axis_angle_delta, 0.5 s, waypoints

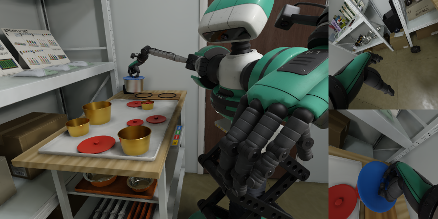R 331 -805 170, 5 -8 -100, 57 -82 9, 6, tips 17 32 107, 18 61 109, 7 45 63, -10 43 56, -22 42 51. L 350 458 269, 0 0 -100, -100 0 0, 96, tips 15 12 123, 21 -106 124, 4 -106 125, -13 -107 122, -28 -104 102. Base. Camera 528 629 414, -26 -91 -32, -96 29 -4

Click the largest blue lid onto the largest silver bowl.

right position: -6.7 -6.4 0.3; rotation: -0.14 -0.02 -0.99 11.9; gripper: 0.0; thumb: 0.3 2.1 -1.2; index: 0.5 -2.1 -1.5; middle: 0.0 0.0 0.0; ring: 0.0 0.0 0.0; little: 0.1 -0.1 0.0
left position: 0.0 0.1 0.0
base: 0.0 0.0 0.0
